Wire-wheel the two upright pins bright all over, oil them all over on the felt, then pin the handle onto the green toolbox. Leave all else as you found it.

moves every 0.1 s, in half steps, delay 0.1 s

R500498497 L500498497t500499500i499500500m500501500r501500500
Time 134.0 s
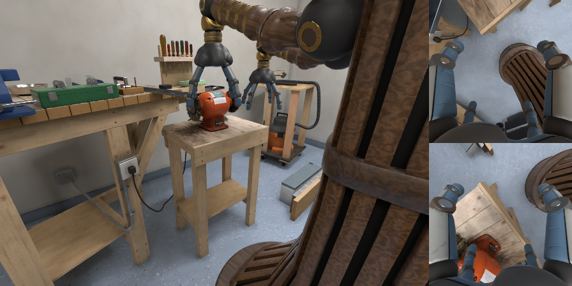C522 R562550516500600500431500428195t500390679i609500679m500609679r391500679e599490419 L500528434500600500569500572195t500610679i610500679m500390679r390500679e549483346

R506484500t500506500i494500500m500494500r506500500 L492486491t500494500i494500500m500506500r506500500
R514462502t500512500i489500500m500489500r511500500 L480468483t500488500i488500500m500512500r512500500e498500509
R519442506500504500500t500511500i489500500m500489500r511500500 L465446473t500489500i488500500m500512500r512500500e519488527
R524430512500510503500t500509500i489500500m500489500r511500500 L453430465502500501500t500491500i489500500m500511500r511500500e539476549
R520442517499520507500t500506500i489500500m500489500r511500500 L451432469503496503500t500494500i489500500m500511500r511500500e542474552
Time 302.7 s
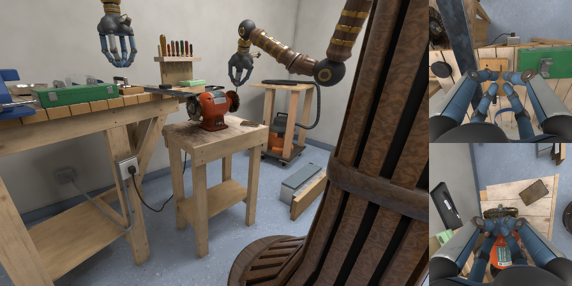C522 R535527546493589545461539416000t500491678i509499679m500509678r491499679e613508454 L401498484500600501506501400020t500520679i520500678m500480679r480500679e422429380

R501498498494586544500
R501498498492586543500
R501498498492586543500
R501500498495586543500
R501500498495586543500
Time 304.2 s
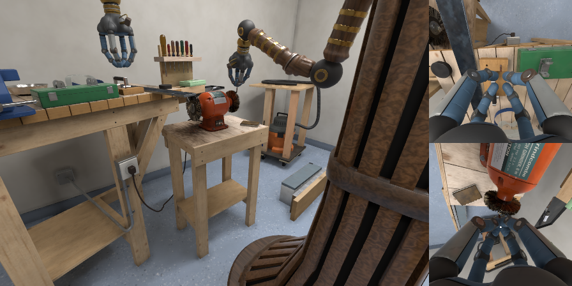C522 R535527546494589545501455589000t500491678i509499679m500509678r491499679e608509449 L401498484500600501506501400020t500520679i520500678m500480679r480500679e422429380

R501498498493582542500
R501498498493582542500
R501500498493582542500
R501500498493582542500
R503498500495582543500
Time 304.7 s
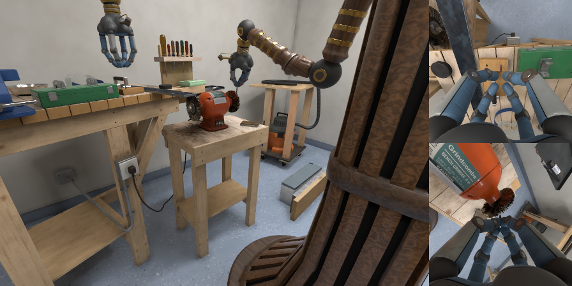C522 R535527546494589544578477558000t500491678i509499679m500509678r491499679e606509448 L401498484500600501506501400020t500520679i520500678m500480679r480500679e422429380

R503498500495582543500
R501498498492582543500t501531476i456497462m499462468
R501498498493582542500
R501500498493582542500
R501500498494572537500
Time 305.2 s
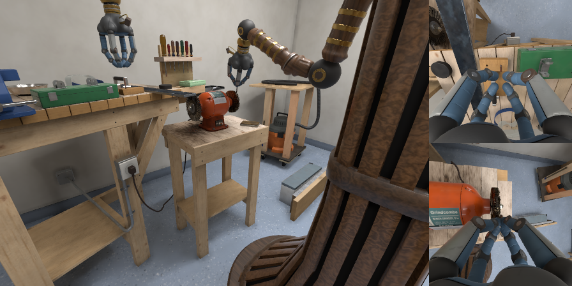C522 R535527546494590544597516482000t500491678i509499679m500509678r491499679e605509447 L401498484500600501506501400020t500520679i520500678m500480679r480500679e422429380

R501498498497540521500
hold
hold
hold
hold
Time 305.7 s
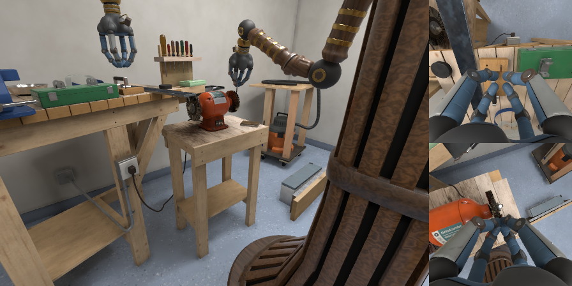C522 R535527546493589544586527458000t500491678i509499679m500509678r491499679e605509446 L401498484500600501506501400020t500520679i520500678m500480679r480500679e422429380

hold
hold
hold
hold
R500500500
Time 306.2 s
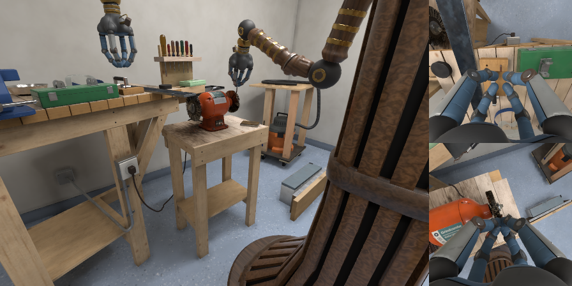C522 R535527546493589544587527458000t500491678i509499679m500509678r491499679e605509446 L401498484500600501506501400020t500520679i520500678m500480679r480500679e422429380

R500510503
R499518507501494498500
R500512506503466484500
R502502501504432467500
R501498498505418460500e505498512
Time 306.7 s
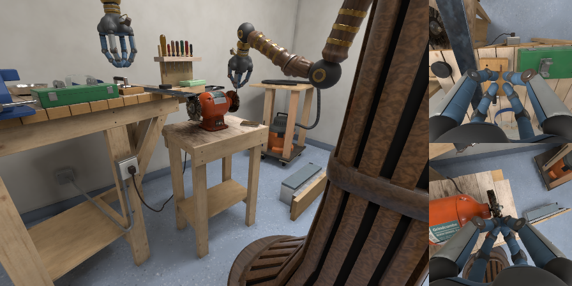C522 R534530547494589544595519475000t500491678i509499679m500509678r491499679e605509446 L401498484500600501506501400020t500520679i520500678m500480679r480500679e422429380

R501498498507416458500
R503500500507416458500
R501500498505416460500
R501498498505416460500
R503498500507416461500
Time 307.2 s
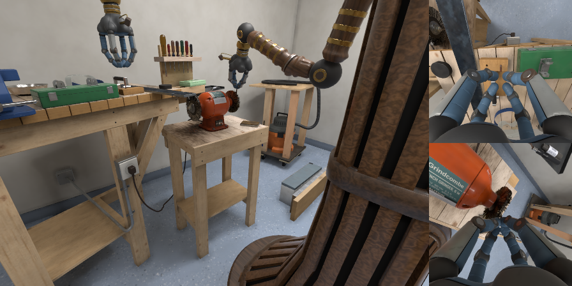C522 R534530547494589544583480552000t500491678i509499679m500509678r491499679e606509448 L401498484500600501506501400020t500520679i520500678m500480679r480500679e422429380

R501498498507416461500
R501498498507418458500
R503498500507418458500t501531476m500463469
R501500498505416460500
R501500498505416460500e507498514
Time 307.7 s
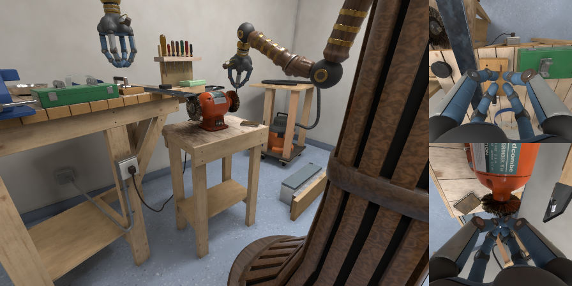C522 R534529547493589545508455589000t500491678i509499679m500509678r491499679e607509448 L401498484500600501506501400020t500520679i520500678m500480679r480500679e422429380

R503498500507418458500
R503498500507418458500
R501500498505416460500
R501500498505416460500
R501498498508418460500
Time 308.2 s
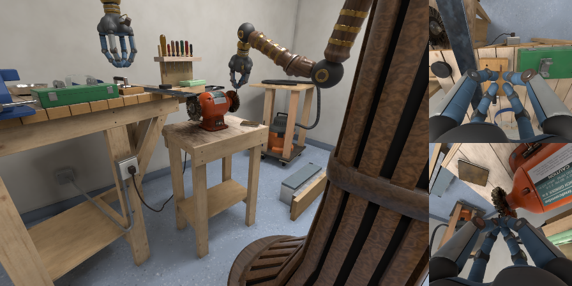C522 R534530547493589545427465558000t500491678i509499679m500509678r491499679e609509449 L401498484500600501506501400020t500520679i520500678m500480679r480500679e422429380

R501498498508418460500
R503498500507418458500
R500498500507416458500
R503500500507416458500e510496519
R503500500507416458500
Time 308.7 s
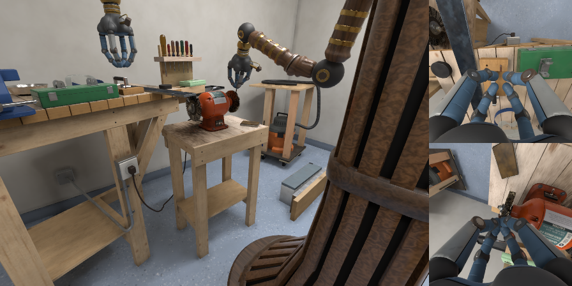C522 R534530547493589545402501483000t500491678i509499679m500509678r491499679e610509450 L401498484500600501506501400020t500520679i520500678m500480679r480500679e422429380

R503498500507414458500
R501498498505412457500
R501498498505414457500
R501500498507414458500
R501500498507412458500
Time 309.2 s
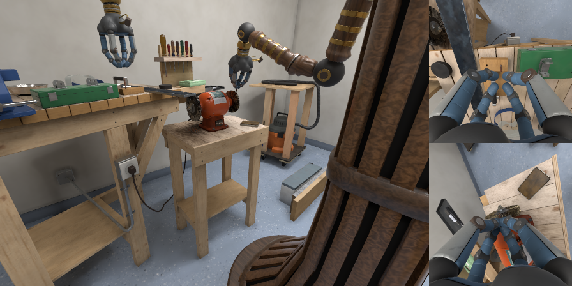C522 R534530547493589544454537419000t500491678i509499679m500509678r491499679e612508453 L401498484500600501506501400020t500520679i520500678m500480679r480500679e422429380

R501498498507412458500
R501498498507414458500e516492524
R501500498507424464500
R504502501504458480500
R503502503500498500500
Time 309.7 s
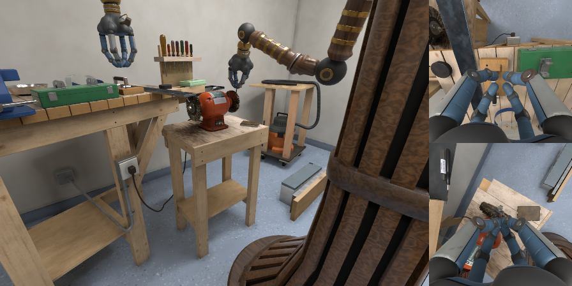C522 R535530547493589544536544418000t500491678i509499679m500509678r491499679e616507457 L401498484500600501506501400020t500520679i520500678m500480679r480500679e422429380

R503500503496542523500
R503500500493576539500
R501498498494586544500
R503498497494586544500i456496461m501463469r546499457
R504498498494588544500
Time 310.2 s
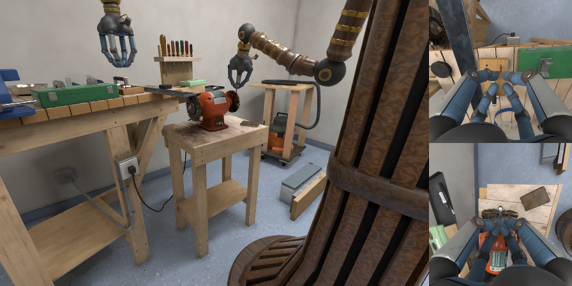C522 R535530548492589544476541412000t500491678i509499679m500509678r491499679e614508454 L401498484500600501506501400020t500520679i520500678m500480679r480500679e422429380

R503498500492588543500
R501500498493586542500
R501500498493584542500t500529478i454507460m500461467r538499465
R501500498493582542500t500527479m493460465r537497467
R503498500493582542500
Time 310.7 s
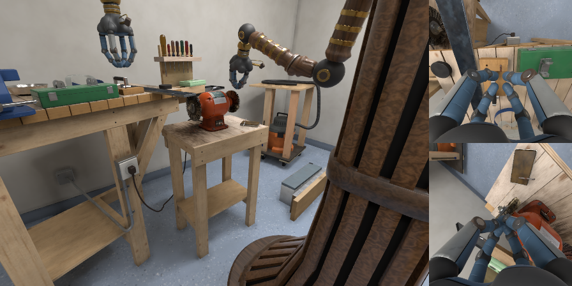C522 R535530548492589545408511463000t500493677i510494680m508508677r496504675e611508451 L401498484500600501506501400020t500520679i520500678m500480679r480500679e422429380

R503498500493584542500r537496467
R503498500493584542500
R503500500493582542500
R503498500493582542500i453506459m491461465
R501498498493584542500t500522484i460506467m492468473r530495475
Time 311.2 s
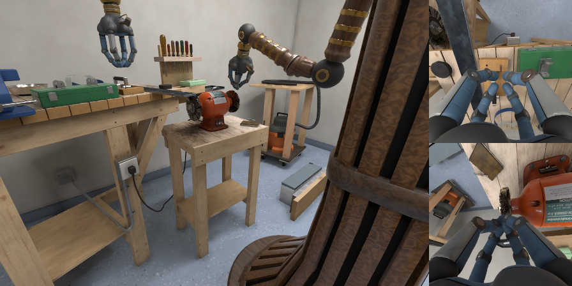C522 R535530548492589545413472540000t500493677i511494680m509507677r496506675e609509449 L401498484500600501506501400020t500520679i520500678m500480679r480500679e422429380

R501500498493584542500t500516488i467507476m491475481r523495483
R504500498493582542500t500510492i475507483m491483488r515496489e498500509
R504498498493582542500t500504496i484507490m491492494r507496495
R503498500493584542500t500498500i494507497m490501500r498497501
R501498498493582542500i494508497
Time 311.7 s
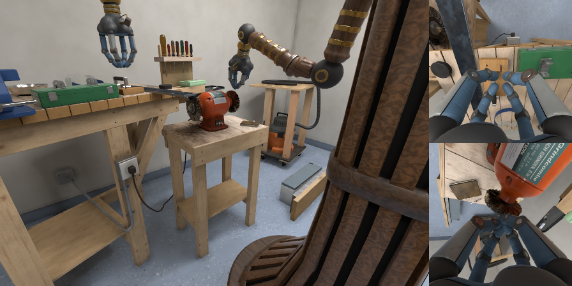C522 R535530548493589545484455588000t500492676i513494681m509508677r494506676e608509449 L401498484500600501506501400020t500520679i520500678m500480679r480500679e422429380

R503500500493582542500t500495501i499507499m492505502r494497503
R501500498493582542500t500499501i497506499m495501501r500497501
R501498498493584542500t500499501
R503498500493584542500t500500501i497502499
R503498500493582542500t500501500i497502499r504500499
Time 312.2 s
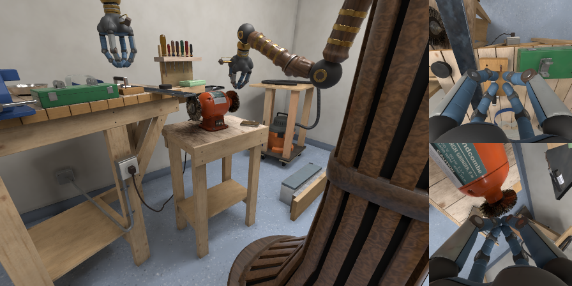C522 R535530548494589544568471568004t500489678i514501681m502513679r488503680e607509448 L401498484500600501506501400020t500520679i520500678m500480679r480500679e422429380

R503498500493582542500m498497499
R503500500493584542500i497502499
R501500498495584540500t500501500
R503498500495582540500i496502499m499496499
R503498500495582543500
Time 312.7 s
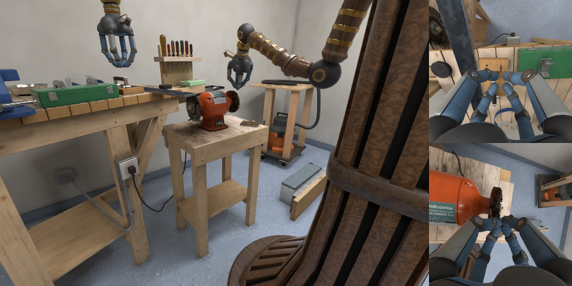C522 R535530548494590544600509496004t500489678i513501681m501513680r488503681e605509447 L401498484500600501506501400020t500520679i520500678m500480679r480500679e422429380

R504498498496570536500t500498499i497502498m499500498r503500498
R504498498497536519500t500500498i493502496m499496496r507500496
R503498500499510504500
Rt500510494i481501488m499483489r518501488
Rt500509495i483501489m499484490r517501489
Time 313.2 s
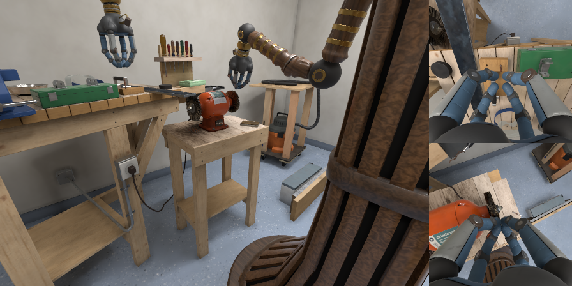C522 R535530548493590544586528457005t500489677i511502681m501513679r489502680e605509446 L401498484500600501506501400020t500520679i520500678m500480679r480500679e422429380

Rt500502499i493501496m499494497r507501496
Rt500499500i497501498m500497498r503500498
hold
hold
R504500501
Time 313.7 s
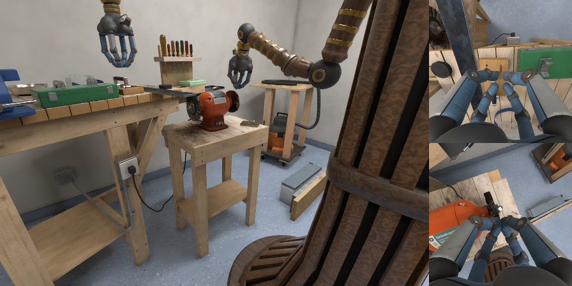C522 R535530548493590544586527457005t500489676i511501680m501513678r489502679e605509447 L401498484500600501506501400020t500520679i520500678m500480679r480500679e422429380

R507500504
R512496505
R516488503
R515476495
R512466486m500497498
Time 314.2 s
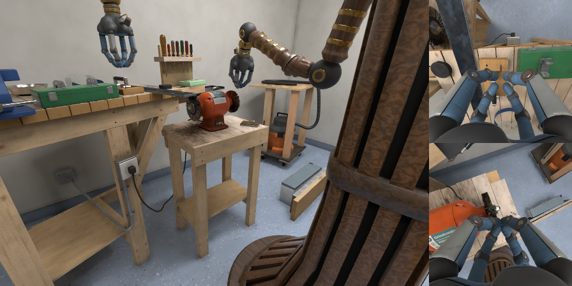C522 R537528549493589544586527457005t500489676i511501680m501513678r489502679e605509447 L401498484500600501506501400020t500520679i520500678m500480679r480500679e422429380

R508460481
R506458481
R506466484i496500498
R505478488
R502490494
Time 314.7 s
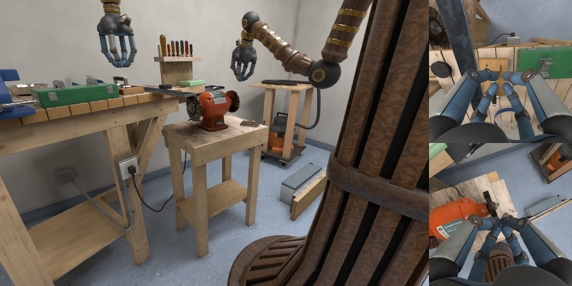C522 R539519544493589544586528457006t500489676i511501680m501514678r489502679e605509447 L401498483500600501506501400020t500520679i520500678m500480679r480500679e422429380

hold
hold
hold
hold
hold
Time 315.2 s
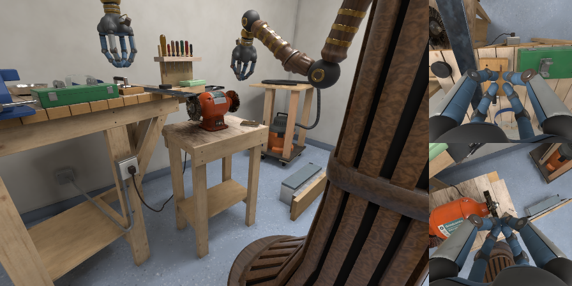C522 R539518544493590544586527457006t500489676i511501680m501514678r489502679e605509447 L401498484500600501506501400020t500520679i520500678m500480679r480500679e422429380

hold
hold
hold
hold
Ri496501498
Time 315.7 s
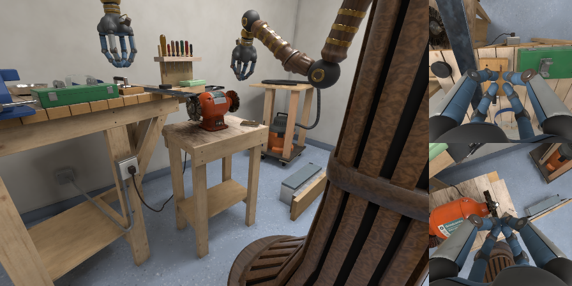C522 R539518544493590544586527457006t500489676i511501680m501514678r489502679e605509447 L401498484500600501506501400020t500520679i520500678m500480679r480500679e422429380

hold
hold
hold
hold
hold
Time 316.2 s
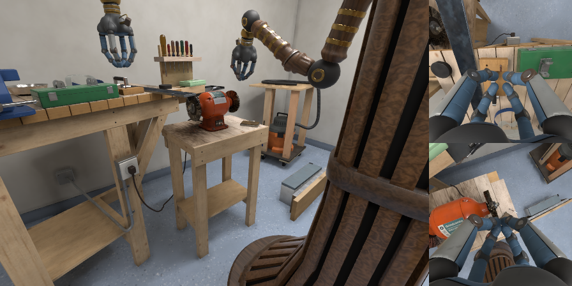C522 R539518544493590544586527457006t500489676i511501680m501514678r489502679e605509447 L401498484500600501506501400020t500520679i520500678m500480679r480500679e422429380

hold
hold
hold
hold
hold
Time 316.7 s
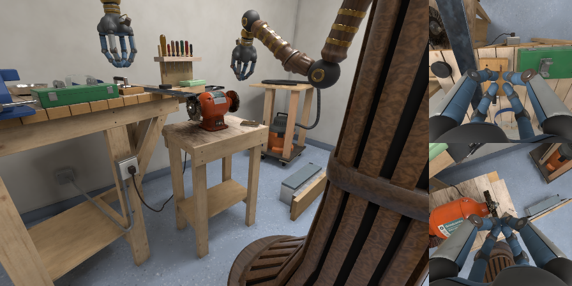C522 R539518544493590544586527457006t500489676i511501680m501514678r489502679e605509447 L401498484500600501506501400020t500520679i520500678m500480679r480500679e422429380

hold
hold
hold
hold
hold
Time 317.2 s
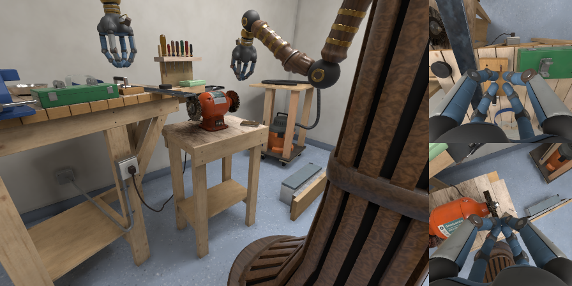C522 R539518544493590544586527457006t500489676i511501680m501514678r489502679e605509447 L401498484500600501506501400020t500520679i520500678m500480679r480500679e422429380

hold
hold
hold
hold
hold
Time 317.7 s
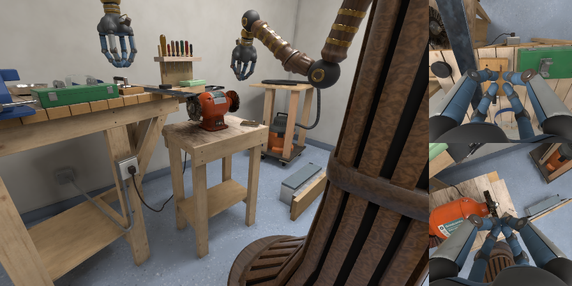C522 R539518544493590544586527457006t500489676i511501680m501514678r489502679e605509447 L401498484500600501506501400020t500520679i520500678m500480679r480500679e422429380

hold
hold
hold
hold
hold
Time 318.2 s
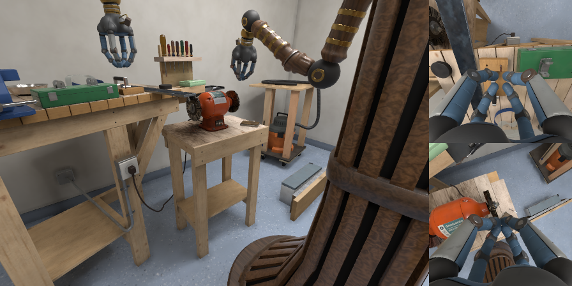C522 R539518544493590544586527457006t500489676i511501680m501514678r489502679e605509447 L401498484500600501506501400020t500520679i520500678m500480679r480500679e422429380

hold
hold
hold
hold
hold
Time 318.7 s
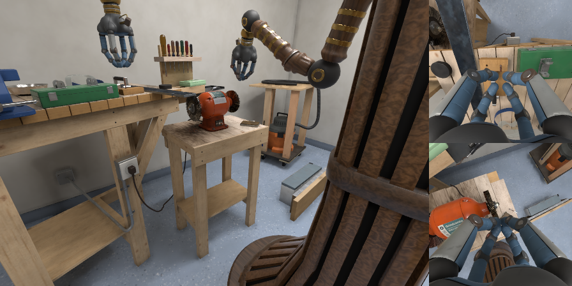C522 R539518544493590544586527457006t500489676i511501680m501514678r489502679e605509447 L401498484500600501506501400020t500520679i520500678m500480679r480500679e422429380

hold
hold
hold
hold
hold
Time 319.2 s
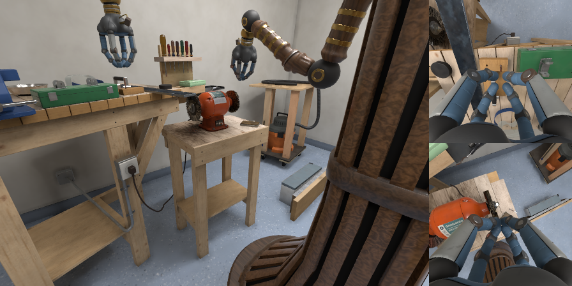C522 R539518544493590544586527457006t500489676i511501680m501514678r489502679e605509447 L401498484500600501506501400020t500520679i520500678m500480679r480500679e422429380

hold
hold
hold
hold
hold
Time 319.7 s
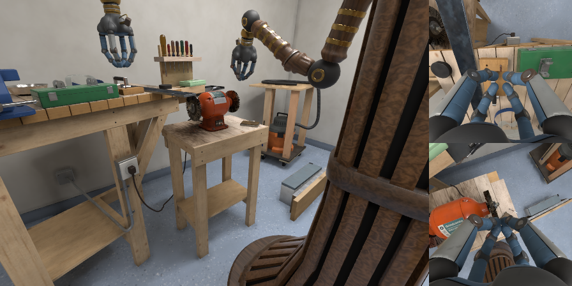C522 R539518544493590544586527457006t500489676i511501680m501514678r489502679e605509447 L401498484500600501506501400020t500520679i520500678m500480679r480500679e422429380

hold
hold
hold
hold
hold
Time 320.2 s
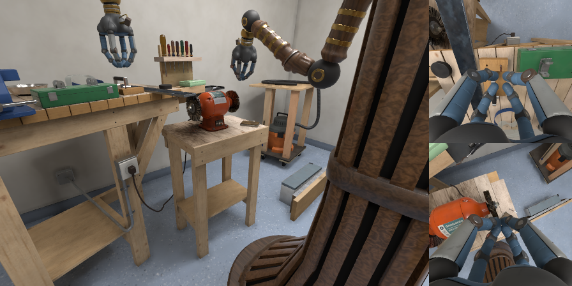C522 R539518544493590544586527457006t500489676i511501680m501514678r489502679e605509447 L401498484500600501506501400020t500520679i520500678m500480679r480500679e422429380

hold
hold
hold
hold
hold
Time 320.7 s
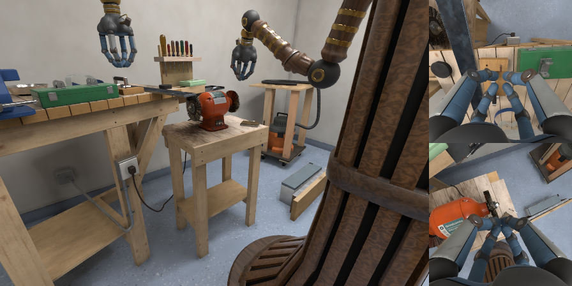C522 R539518544493590544586527457006t500489676i511501680m501514678r489502679e605509447 L401498484500600501506501400020t500520679i520500678m500480679r480500679e422429380

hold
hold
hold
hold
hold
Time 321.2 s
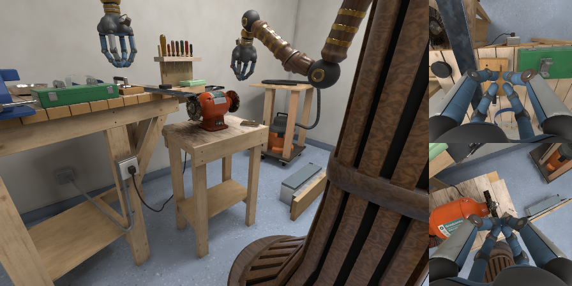C522 R539518544493590544586527457006t500489676i511501680m501514678r489502679e605509447 L401498484500600501506501400020t500520679i520500678m500480679r480500679e422429380

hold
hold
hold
R516498509e508498509
R531500519500498500500
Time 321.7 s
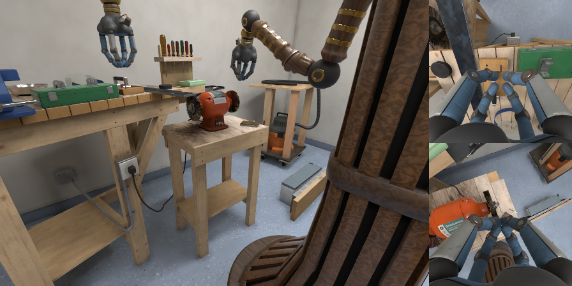C522 R539518544493590544586527457006t500489676i511501680m501514678r489502679e605509447 L401498484500600501506501400020t500520679i520500678m500480679r480500679e422429380

R545516530499490502500
R552538534496478505500
R552568531496460507500t500498500i500501498m500500499r500500498
R546592523498444509500t500492501i508501500m500506500r492500500
R541604519499438510500t500489501i513501500m500510501r487500500
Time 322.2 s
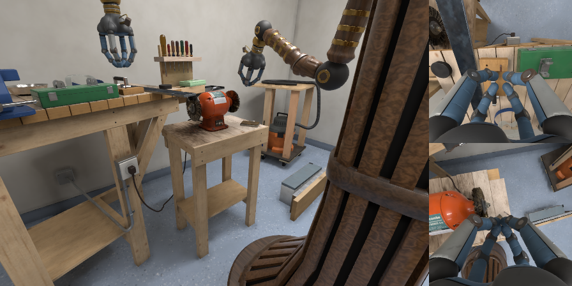C522 R550530552481590539593529478007t500488676i512501679m501514677r489502678e610510444 L401498484500600501506501400020t500520679i520500678m500480679r480500679e422429380

R540606518502438513500i513501501m500510501r488500501
R540604518505440515500t500496501i508500501m500506501
R538602520507440516500i502499501m500502501r497500501
R538600520510442516500i499499500m500499501r500499500
R537596518511446518500r501499500
